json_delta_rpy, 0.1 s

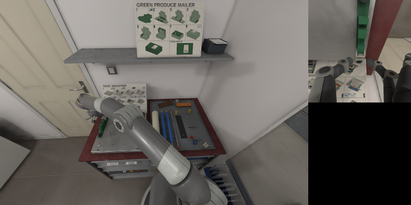R 535 661 119, 34 9 -94, -15 99 4, 38, tips 0 -32 176, 30 124 158, 0 30 178, -30 124 158. Base. Camera 22 166 816, 72 7 -69, 10 -99 0

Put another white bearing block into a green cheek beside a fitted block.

{"arm": {"position": {"x": 7.4, "y": -14.8, "z": 9.3}, "rotation": {"roll": 0.5, "pitch": -0.1, "yaw": 0.1}, "grip": 0.27}}
